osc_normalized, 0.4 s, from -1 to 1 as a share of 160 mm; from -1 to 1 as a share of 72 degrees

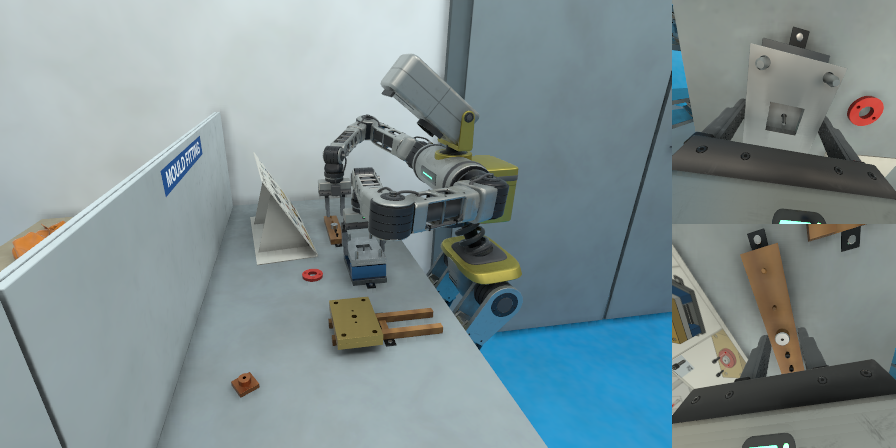R 355 -243 73, 0 0 -100, -100 1 0, 39. L 314 59 70, 0 0 -100, 100 -1 0, 96. Base. Camera 524 1054 568, -12 -92 -38, -99 14 -3

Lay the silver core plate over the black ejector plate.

[0.000, 0.000, 0.000, 0.000, 0.000, 0.000, 0.29, 0.000, -0.003, -0.030, 0.000, 0.000, 0.000, -0.56, 0.000, 0.000, 0.000]
